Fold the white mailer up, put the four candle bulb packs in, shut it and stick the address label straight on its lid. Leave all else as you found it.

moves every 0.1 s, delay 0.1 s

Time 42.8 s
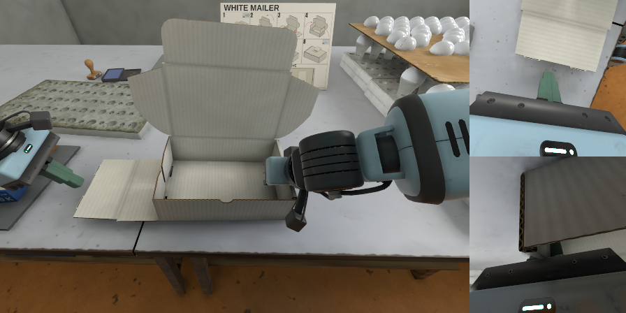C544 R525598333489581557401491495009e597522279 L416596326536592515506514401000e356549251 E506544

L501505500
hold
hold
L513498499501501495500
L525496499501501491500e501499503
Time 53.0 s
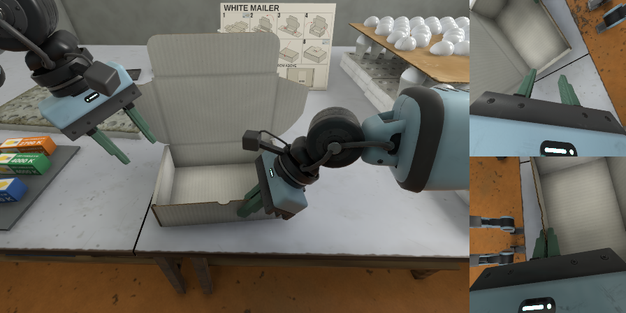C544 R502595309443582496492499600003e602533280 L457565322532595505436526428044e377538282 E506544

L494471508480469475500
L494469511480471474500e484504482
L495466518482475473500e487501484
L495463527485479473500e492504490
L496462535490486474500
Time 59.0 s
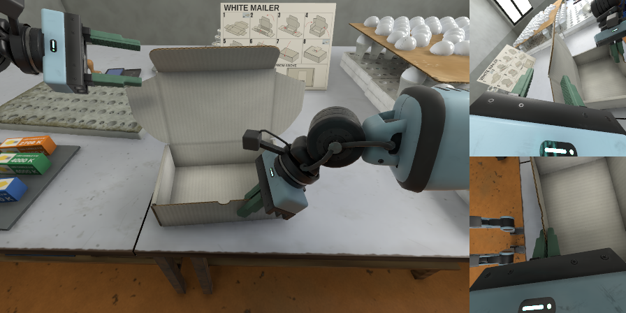C544 R502594309443582496492499600003e602533280 L456541351591529531505566425055e369554272 E506544

L478524495466498504500
L479527496465497505500
L481528496466497507500e505492507
L484533495470498509500
L489536494477498511500
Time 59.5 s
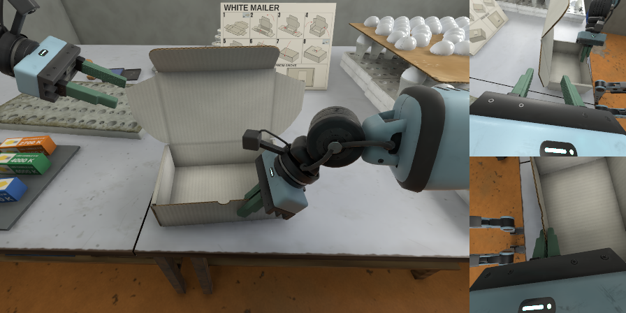C544 R502594309443582496492499600003e602533280 L444554347585551510507508401055e369549273 E506544

L497539494486499514500
L506538495494500514500
L516531498498501510500
L522522498500501505500
L519513492502500502500
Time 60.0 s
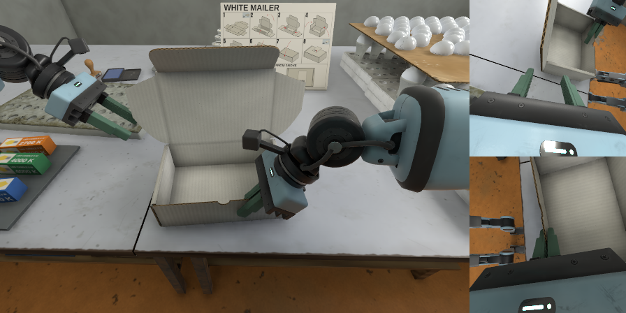C544 R502594309443582496492499600003e602533280 L447573345573568499508491401055e372550277 E506544

L512506485504499500500
L508501475505498498500
L510498470504497496500
R500500500500500500500 L518496473502496494500
L527495481499496493500e495499493
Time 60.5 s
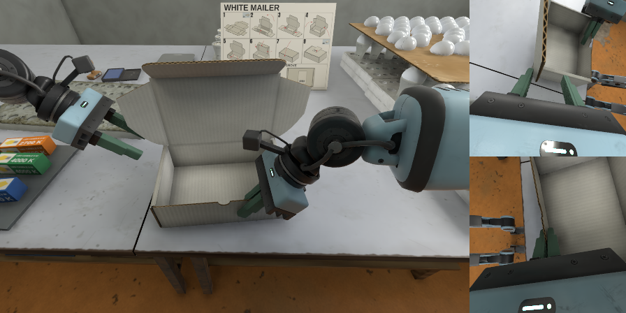C544 R502594308443582496491499600003e602533280 L454575334575566507512497401056e367552271 E506544

R499500501 L532492494496495491500e504498506
L531489507494495491500e511502515
L527489519492495492500
L524491528491495493500
R499501499 L519498532489495494500
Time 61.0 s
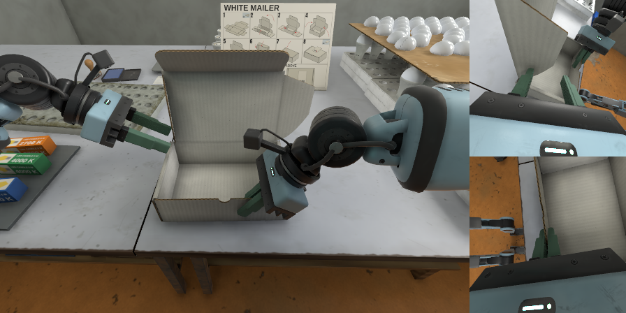C544 R502594309443582497494499600004e602533279 L468570336582556510521485403055e370552274 E506544

L515504533487496495500
L509509528486498497500
L504511521487499498500
L501508512
hold
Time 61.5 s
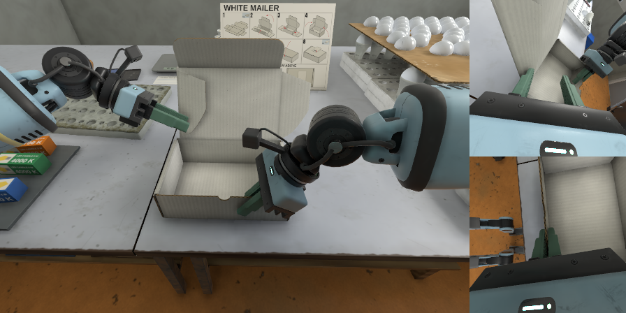C544 R502594309443582498494498600005e602532280 L473572349586551502524463410053e381555286 E506544

hold
L500504491502502503500
L501503477507505504500
L503501461512508506500e481492484
L504498451515509507500
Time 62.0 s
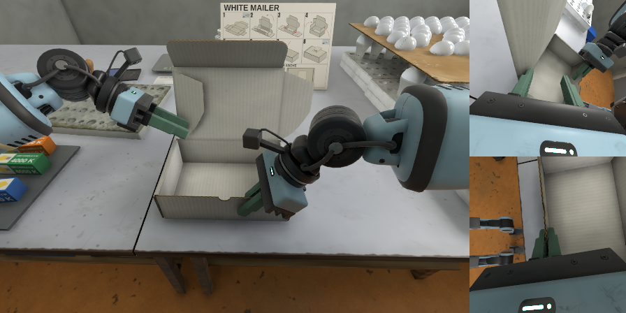C544 R502594309443582498494498600005e602532279 L474573342584554502521471407055e380555284 E506544

L504498446515510509500
L503502446514510512500
L501511449510507518500
L501519455505504521500
L505524468503502518500
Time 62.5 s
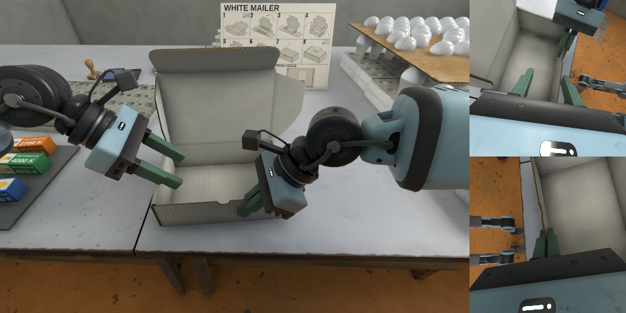C544 R502595309443582496492499600003e602533280 L475575314569572505509498400055e371549275 E506544

L511527482501501512500e512497514
L516529493500500506500
L519528499500500502500
L518526501
L515521501
